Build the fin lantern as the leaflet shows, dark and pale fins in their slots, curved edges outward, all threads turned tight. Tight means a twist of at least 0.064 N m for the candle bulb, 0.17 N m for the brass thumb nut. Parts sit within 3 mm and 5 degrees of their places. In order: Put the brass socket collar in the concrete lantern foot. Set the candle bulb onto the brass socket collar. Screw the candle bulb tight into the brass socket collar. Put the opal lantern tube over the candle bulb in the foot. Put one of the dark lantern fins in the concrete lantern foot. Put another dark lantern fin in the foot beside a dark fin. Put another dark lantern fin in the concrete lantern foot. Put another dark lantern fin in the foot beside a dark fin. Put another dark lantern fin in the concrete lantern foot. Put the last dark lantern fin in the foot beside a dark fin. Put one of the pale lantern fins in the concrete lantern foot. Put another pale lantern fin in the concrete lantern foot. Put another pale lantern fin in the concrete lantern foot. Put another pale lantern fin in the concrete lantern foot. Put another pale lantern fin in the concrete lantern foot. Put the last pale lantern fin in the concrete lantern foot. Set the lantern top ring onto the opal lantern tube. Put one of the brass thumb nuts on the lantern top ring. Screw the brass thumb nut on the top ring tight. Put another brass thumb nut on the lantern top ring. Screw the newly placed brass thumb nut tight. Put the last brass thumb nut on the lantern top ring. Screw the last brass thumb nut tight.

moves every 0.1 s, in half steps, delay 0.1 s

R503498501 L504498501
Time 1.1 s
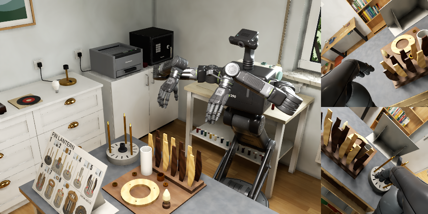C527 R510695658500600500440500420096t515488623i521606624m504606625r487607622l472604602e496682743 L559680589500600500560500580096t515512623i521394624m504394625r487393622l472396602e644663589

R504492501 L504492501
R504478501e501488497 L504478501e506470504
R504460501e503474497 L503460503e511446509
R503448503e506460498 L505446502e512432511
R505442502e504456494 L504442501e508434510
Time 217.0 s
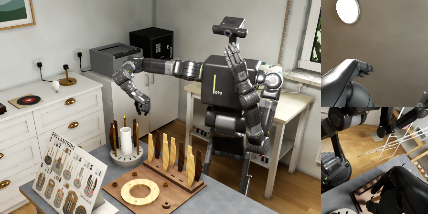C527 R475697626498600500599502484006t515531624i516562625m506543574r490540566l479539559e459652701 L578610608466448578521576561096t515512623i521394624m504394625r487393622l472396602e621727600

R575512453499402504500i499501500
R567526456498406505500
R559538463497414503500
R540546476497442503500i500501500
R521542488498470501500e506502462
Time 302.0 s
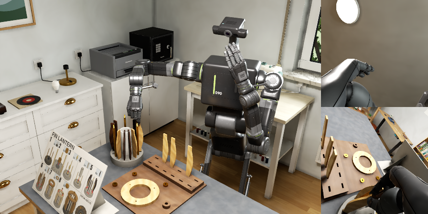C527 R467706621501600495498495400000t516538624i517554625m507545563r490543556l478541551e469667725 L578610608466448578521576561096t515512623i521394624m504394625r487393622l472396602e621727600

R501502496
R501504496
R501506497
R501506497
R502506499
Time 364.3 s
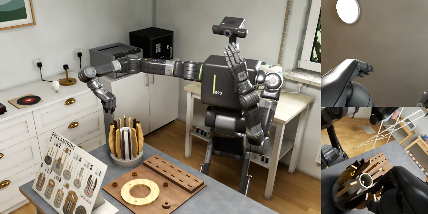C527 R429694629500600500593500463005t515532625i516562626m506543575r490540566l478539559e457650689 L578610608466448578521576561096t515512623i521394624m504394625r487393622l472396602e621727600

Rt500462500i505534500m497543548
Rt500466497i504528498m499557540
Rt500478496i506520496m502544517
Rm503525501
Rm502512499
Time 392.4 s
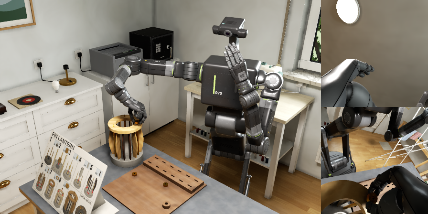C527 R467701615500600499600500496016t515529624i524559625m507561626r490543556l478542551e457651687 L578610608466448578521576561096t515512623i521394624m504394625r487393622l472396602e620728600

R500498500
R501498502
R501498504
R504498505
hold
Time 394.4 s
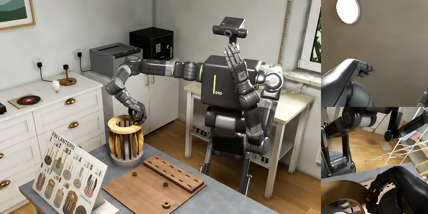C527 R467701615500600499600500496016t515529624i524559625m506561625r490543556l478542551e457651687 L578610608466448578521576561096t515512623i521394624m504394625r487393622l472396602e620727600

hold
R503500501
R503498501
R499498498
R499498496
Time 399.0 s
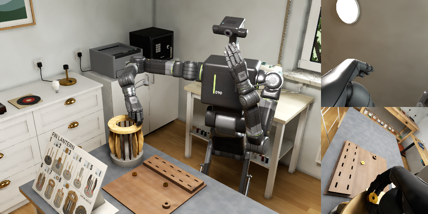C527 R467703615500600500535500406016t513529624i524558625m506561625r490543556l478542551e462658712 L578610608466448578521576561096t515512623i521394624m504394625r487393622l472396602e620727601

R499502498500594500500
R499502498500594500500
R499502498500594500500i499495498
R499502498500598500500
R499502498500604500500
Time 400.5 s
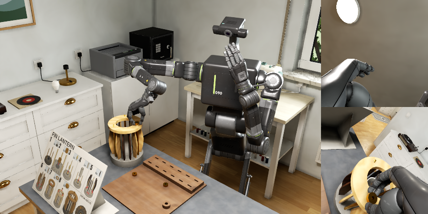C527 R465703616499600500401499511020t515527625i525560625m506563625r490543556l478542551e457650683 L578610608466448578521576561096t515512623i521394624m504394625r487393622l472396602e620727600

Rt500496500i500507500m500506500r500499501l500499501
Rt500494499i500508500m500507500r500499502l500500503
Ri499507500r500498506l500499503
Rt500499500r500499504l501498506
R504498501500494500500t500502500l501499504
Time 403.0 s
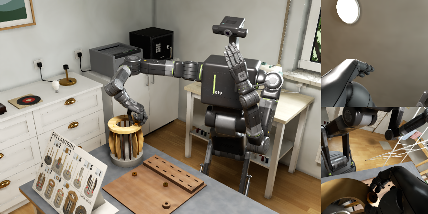C527 R466703616500600499600500506032t516523624i524570625m506571626r490540566l478539560e457651688 L578610608466447578521576561096t515512623i521394624m504394625r487393622l472396602e621727601

R503500501501444502500t499504500i500495500m500494500
Rt500504500
Rt500504500i500495500m500494500
Rt500504500i500495500m500494500
Rt500504500i500495500m500494500
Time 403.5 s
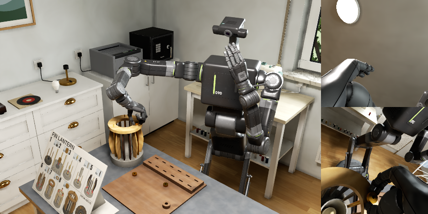C527 R466703616500600499592500538021t515528624i524564625m506563626r490540566l478539560e457649677 L578610608466448578521576561096t515512623i521394624m504394625r487393622l472396602e621727600

Rt500499500i500495500m500499499
Rt500501500i500499500m500498499
Rt501507498i499498499m500496498r500500499l501500499
Rt501512497i499496498m500493498r500500497l501500497
R500498500500502500500
R503498501500528500500r500500497
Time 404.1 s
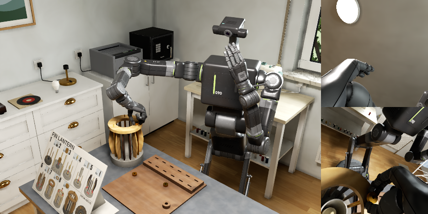C527 R466703616500600500593500538017t515529624i524562625m506562626r490540564l479539558e457649677 L578610608466448578521576561096t515512623i521394624m504394625r487393622l472396602e621727600

R503498501500560500500i499495499r500500497l501501497
R503498501500592500500
R503498501500614500500t501511497r500500497
R503498501500624500500t501512497i499494498m499493497r500500497l500500498
R503498501498624501500t502513497m499492497l500500498
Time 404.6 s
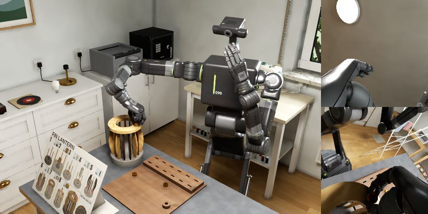C527 R466704616500600500596501471017t514529624i524561625m506562626r490540560l479540555e457652691 L578610608466448578521576561096t515512623i521394624m504394625r487393622l472396602e621727600

R503498501498620501500t502514496r500501497l500500498
R503496501498614501500i499494498l500501498
R503498501498606501500i499493498m500491496
R502498499498600501500r500501499e521524550 Le500500500
R503498501500594500500
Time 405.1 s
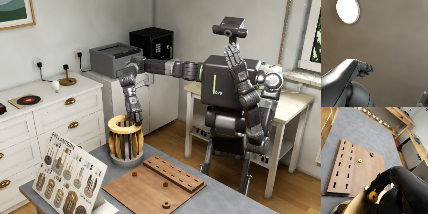C527 R466704616500600500528500404016t514531624i524561625m506562626r490541557l479541552e463659714 L578610608466448578521576561096t515512623i521394624m504394625r487393622l472396602e621727600

R504496499500594500500r499501499l500501499
R502498499500594500500
R502498499501596502500
R503496501501598502500r500502499
R502498499501604502500
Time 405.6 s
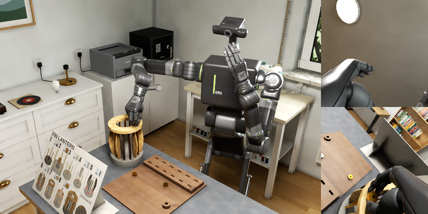C527 R466704616501600500448500414016t515531624i524561625m506562626r490542556l478542551e464660715 L578610608466448578521576561096t515512623i521394624m504394625r487393622l472396602e621727600

R502498499501612502500
R502496499501618502500e472456376
R502496499503610501500
R502496499503596501500
R503496501503560503500
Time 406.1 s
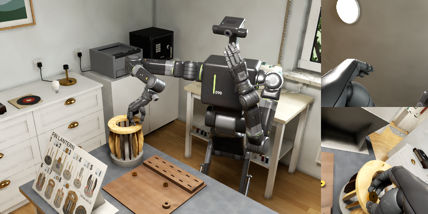C527 R466704615501600499400501492016t515530624i524561625m506562626r490543555l478542551e457651691 L578610608466447578521576561096t515512623i521394624m504394625r487393622l472396602e621727600

R503496501503526503500
Rt502511497m500492497
Rt501508498i498495498m500494498
R503496501500500500500
Rt500505499i499497499m500496499
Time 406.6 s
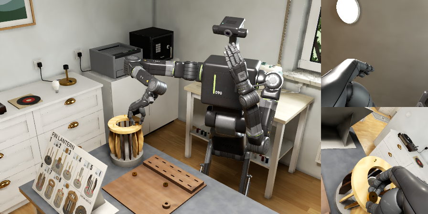C527 R466704615499600500401499511017t515530624i524561625m506562626r490543555l478542551e457650683 L578610608466448578521576561096t515512623i521394624m504394625r487393622l472396602e621727600

Rt500501500i500499500m500499500
Rt500499500i501500500m500501500
Ri501501500m500501500
Rt500498500i500502500m500502500
Rt500498500i500503500m500503500
Rt500494500i500508500m500508499r500498502l500499502
Rt500496500i500507500m500506499r500499503l500499503
Ri499505500r500498507l501498506
Ri499501500r500498506l500499504
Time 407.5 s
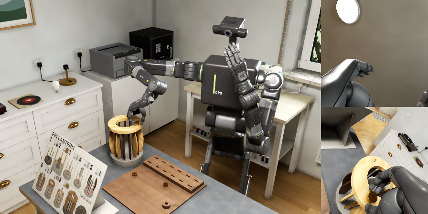C527 R466703616500600500401500511032t515523624i524570626m506570625r490542558l478541553e457650683 L578610608466448578521576561096t515512623i521394624m504394625r487393622l472396602e621727600

R502498499500488500500r500499502
R504498499500458500500r500500502l500500502
R504498499500426500500r500500502
R504498501500400500500r500501503
R503498503500386500500r500500502l501500502
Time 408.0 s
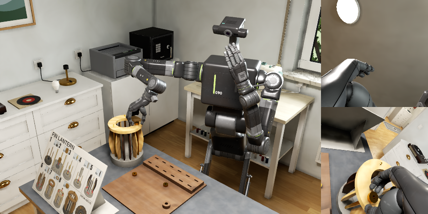C527 R466704615500600500401500485032t515523624i524570626m506570625r490541563l478540557e457652690 L578610608466447578521576561096t515512623i521394624m504394625r487393622l472396602e621727600

R503496503498386501500r500500502
R503496501498392501500
R502496499498398501500l500499501e530528568
R501498497497404499500
R501498497497406499500
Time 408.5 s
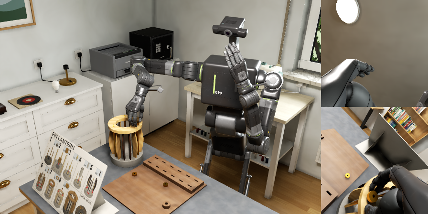C527 R466703616499600501455501411032t515523624i524570626m506570625r490541566l479540559e463659715 L578610608466448578521576561096t515512623i521394624m504394625r487393622l472396602e621727600

R501496497499406498500
R500496500499408498500
R501498497499404498500
R501498497500398500500
R501498497500390500500e473474429
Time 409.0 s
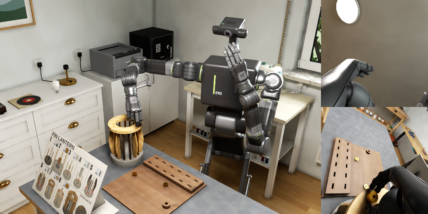C527 R466703616500600501535501406032t515523624i524570626m506570625r490541566l478539560e463659714 L578610608466448578521576561096t515512623i521394624m504394625r487393622l472396602e621727599

R502498499500384500500e474464412 Le497498510
R502498499500378500500
R499496498500376500500
R501498497500380500500e491476393
R502498499500394500500
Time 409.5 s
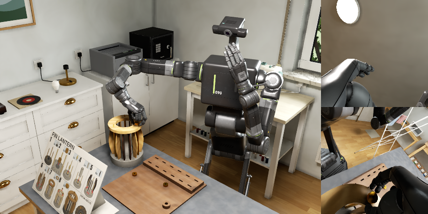C527 R466703616500600500598500481032t515523624i524570626m506570625r490541566l478539560e457652691 L578610608466447578521576561096t515512623i521394624m504394625r487393622l472396602e621727601

R503498501503418501500t500504500i500495500m500496500
R503498501503454501500t500505500i500494500m500495500
Rt500505500i500494500m500495500
Rt500504500i500494500m500495500
Rt500504500i500494500m500495500
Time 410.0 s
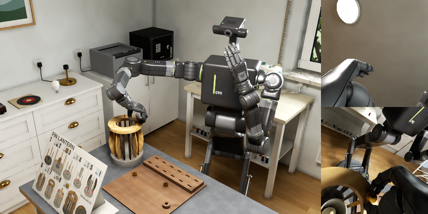C527 R466703616500600500592500539023t515527624i524565626m506566625r490541566l478539560e457649677 L578610608466447578521576561096t515512623i521394624m504394625r487393622l472396602e621727601

Rt500499500i500494500m500495500
Ri500499500m500497500
Rt501506499i499496499m500498499l500500499
Rt501513497i499495498m500497498r500500497l501500498
Rt502517495i499492497m500495497l501500497
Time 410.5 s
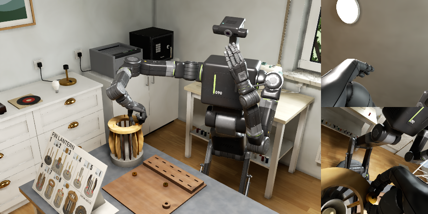C527 R466703616500600500592500538019t515528625i524561626m506562626r490541566l478539559e457649677 L578610608466448578521576561096t515512623i521394624m504394625r487393622l472396602e621727601

R503500501500510500500m500494497r500500497
R503498501500538500500t502515496i498491497m500493497r500500497l501501497e500498530
R503498501498570501500i498491497r500500497
R503498501498598501500l501500498
R503498501498616501500r500500497l500500498
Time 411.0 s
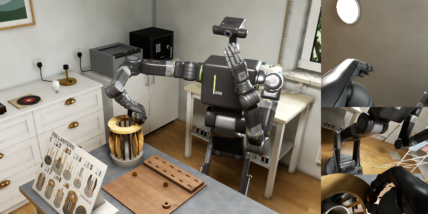C527 R466703616499600500600501506017t514529624i524561626m506562625r490540561l479540555e457650682 L578610608466448578521576561096t515512623i521394624m504394625r487393622l472396602e621727600

R503498501500624500500
R504498501500624500500r500501497l500500498
R504498499498620501500
R504498499498612501500l500501498
R502498499498604501500r499501498
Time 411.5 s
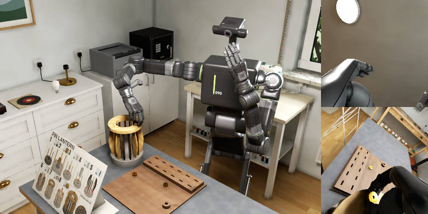C527 R466703616500600501547501412017t514530624i524560625m506562625r490541558l479540552e462658711 L578610608466448578521576561096t515512623i521394624m504394625r487393622l472396602e621727600

R502498499498598501500
R502498499498594501500e514514529
R502498499498592501500t504515496r500502499l500501499 Le499500503
R502498499501594502500
R502498499501596502500
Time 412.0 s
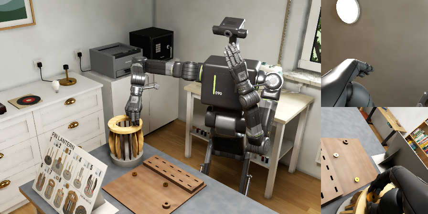C527 R466703616500600500474500403016t514530624i524561626m506563625r490543556l478541551e465661717 L578610608466448578521576561096t515512623i521394624m504394625r487393622l472396602e621728600

R502498499501600502500
R502498499501604502500
R502498499501614502500e469460390 Le499498498
R502498499501618502500
R502496499503606501500
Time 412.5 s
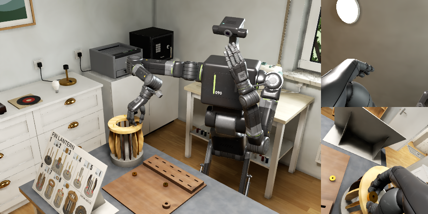C527 R466703615501600499404500472016t515530624i524561626m506563625r490543556l478541550e458652695 L578610608466448578521576561096t515512623i521394624m504394625r487393622l472396602e621727600

R502498499503584501500t502510497i499494498m500494498
R502498499503548501500t501503499i500498499m500498499
R503496501503520501500t500499500i500501500m500501500
Rt500499500i500502500m500502500
Rt500498500i500503500m500502500
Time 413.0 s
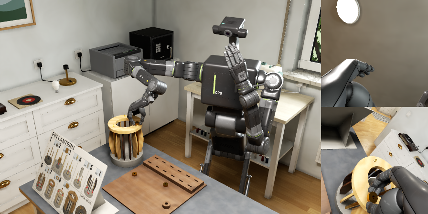C527 R466703615500600499401500512019t514529624i524562625m507564625r490543556l478541550e457650683 L578610608466448578521576561096t515512623i521394624m504394625r487393622l472396602e621727600

Rt500498500i500503500m500502500
Rt500494500i500508500m500506500r500499502l500499501
R502498499t500496500r500498504l501498505
Rr500496505l500499504
Rt501499500r500498506l501498504
R502498499500492500500r500499503l500499504
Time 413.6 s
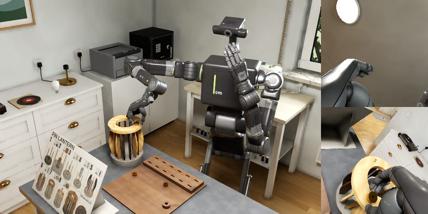C527 R466703615500600500401500511032t514524624i524571625m507571625r490540560l478540554e457649683 L578610608466448578521576561096t515512623i521394624m504394625r487393622l472396602e621727600

R502498499500464500500r500499503l501499504
R503498501500432500500r500500502l500501503
R505498502500404500500r500500502l501500502
R505498502500388500500r500500502l500500501
R503498503500386500500r500500502
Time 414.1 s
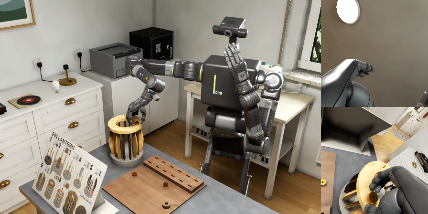C527 R466703615500600500405500470032t515523624i524571625m507571625r490540564l479539559e458653695 L578610608466448578521576561096t515512623i521394624m504394625r487393622l472396602e621727600

R503496501498390501500
R502496499498398501500r500501501
R501496497498402501500e523522549
R501498497497406499500
R499498498497406499500
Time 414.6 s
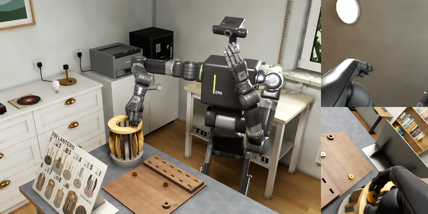C527 R466703616499600501467501406032t515523624i524571625m507571625r490540566l478539559e464660716 L578610608466448578521576561096t515512623i521394624m504394625r487393622l472396602e621727600

R500498500499408498500
R502498499500404500500
R502498499500398500500
R501498497500392500500
R501498497500386500500e473464414 Le499500503
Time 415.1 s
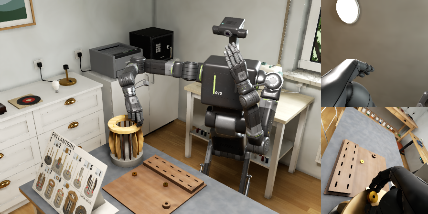C527 R466703616499600500548501413032t515523624i524571625m507571625r490540566l478539559e462659711 L578610608466448578521576561096t515512623i521394624m504394625r487393622l472396602e621727600

R501498497500378500500
R499494498500374500500
R502500499502376499500
R502498499502392499500
R503498501503412501500t500503500i499497500m500497500
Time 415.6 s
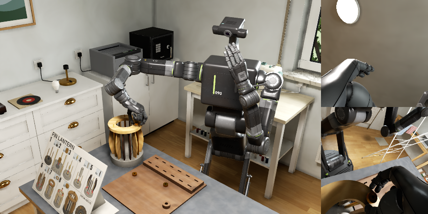C527 R466703616500600499600500498032t515523624i524571625m507571625r490540566l478539559e457650687 L578610608466447578521576561096t515512623i521394624m504394625r487393622l472396602e621727600

R503498501501448502500t500505500i499494500m500495500
R503500501501478502500m500495500
Rt500504500i500494500m500494500e501492497
Rt500504500i500495500m500494500
Rt500504500i500495500m500494500
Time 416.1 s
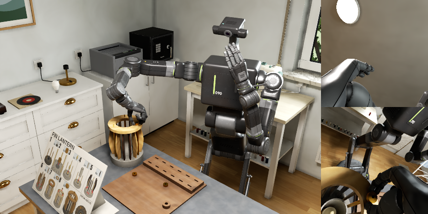C527 R466703616500600500592500539022t515528624i523565626m507565625r490540566l478539559e457649677 L578610608466448578521576561096t515512623i521394624m504394625r487393622l472396602e621727600

Rt500499500i500498500m500499500
Rt500505499i500497499m499497498r500500499
Rt501511497i499495498m499495497r500500497l501501498
Rt501513496m499494497
R502498499500506500500t501509497m500496498r500500497l501501497
R503496501500532500500t500510497i499494498m500495498r500500497
